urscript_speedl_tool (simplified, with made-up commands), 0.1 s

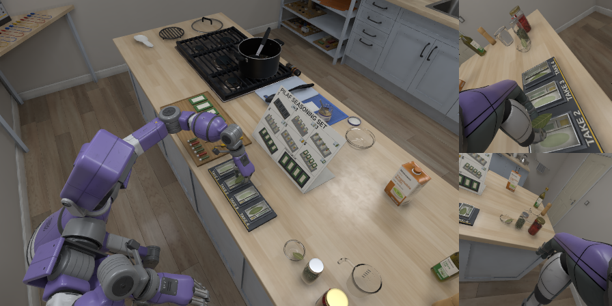R -125 783 194, 0 100 0, 100 0 0, 96, tips 15 -12 123, 21 106 124, 4 106 125, -13 107 122. L 43 977 704, -11 98 15, -68 -19 71, 11, tips 16 -28 125, 15 -64 126, 7 -44 68, -10 -41 60. Base. Camera 1953, 0 75 66, 100 0 0

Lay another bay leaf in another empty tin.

right: speedl(in_tool([0.000, 0.000, 0.000, 0.00, 0.00, 0.00]), a=5)
right: rq_move(0)
right: set_thumb([0.000, 0.000, 0.000])
right: set_index([0.000, 0.000, 0.000])
right: set_middle([0.000, 0.000, 0.000])
right: set_ring([0.000, 0.000, 0.000])
left: speedl(in_tool([0.051, -0.156, -0.020, -0.07, -0.02, 0.63]), a=5)
left: rq_move(255)
left: set_thumb([0.000, 0.000, 0.000])
left: set_index([0.000, 0.000, 0.000])
left: set_middle([0.000, 0.000, 0.000])
left: set_ring([0.000, 0.000, 0.000])
set_base([0.000, 0.000, 0.00])
